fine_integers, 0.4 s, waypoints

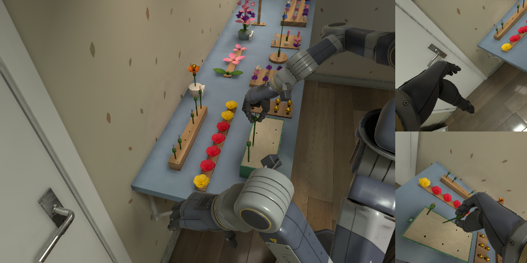R 439 -49 199, 0 0 -100, 97 25 0, 8, tips 14 34 125, 24 56 126, 6 58 125, -10 41 65, -21 39 58. L 334 422 303, 0 0 -100, -100 0 0, 96, tips 15 12 123, 21 -106 124, 4 -106 125, -13 -107 122, -28 -104 102. Base. Camera 148 676 872, 43 -59 -69, -84 -54 -6
43933,-4852,19907,-19215,-24822,13,773,1432,3428,12458,2403,5618,12613,607,5783,12482,-982,4057,6471,-2129,3936,5844,33430,42172,30293,22205,-22203,-25,9600,1504,1200,12308,2110,-10567,12423,401,-10620,12530,-1255,-10690,12154,-2815,-10437,10222,0,0,0

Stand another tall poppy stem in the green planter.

43930,-4761,19162,-19210,-24827,-8,385,1483,3689,12401,2347,5396,12547,605,5744,12461,-993,4075,6518,-2108,3935,5829,33419,42173,30299,22201,-22199,-16,9600,1501,1199,12308,2112,-10567,12423,401,-10620,12530,-1257,-10690,12154,-2817,-10436,10223,-1,-1,0
